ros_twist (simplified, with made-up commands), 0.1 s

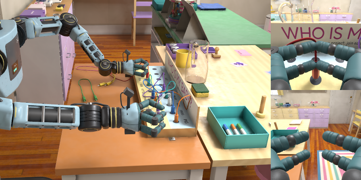R 642 -459 226, 100 0 0, 0 -100 1, 19, tips 19 -18 109, 19 18 109, -19 18 109, -19 -18 109. L 692 243 105, 100 0 0, 0 -100 0, 0, tips 19 5 109, 19 -7 109, -19 -7 108, -19 7 108. Base. Camera 461 -1283 696, 10 90 -42, 100 -9 2

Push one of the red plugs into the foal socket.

right_twist: {linear: {x: 0.000, y: 0.000, z: 0.000}, angular: {x: 0.00, y: 0.00, z: 0.00}}
right_gripper: {position: 0.019}
right_thumb: {thumb_x: 0.000, thumb_y: 0.000, thumb_z: 0.000}
right_index: {index_x: 0.000, index_y: 0.000, index_z: 0.000}
right_middle: {middle_x: 0.000, middle_y: 0.000, middle_z: 0.000}
right_ring: {ring_x: 0.000, ring_y: 0.000, ring_z: 0.000}
left_twist: {linear: {x: -0.005, y: -0.003, z: -0.021}, angular: {x: 0.00, y: 0.00, z: 0.00}}
left_gripper: {position: 0.000}
left_thumb: {thumb_x: 0.000, thumb_y: 0.000, thumb_z: 0.000}
left_index: {index_x: 0.000, index_y: 0.000, index_z: 0.000}
left_middle: {middle_x: 0.000, middle_y: 0.000, middle_z: 0.000}
left_ring: {ring_x: 0.000, ring_y: 0.000, ring_z: 0.000}
cmd_vel: {linear: {x: 0.000, y: 0.000}, angular: {z: 0.00}}
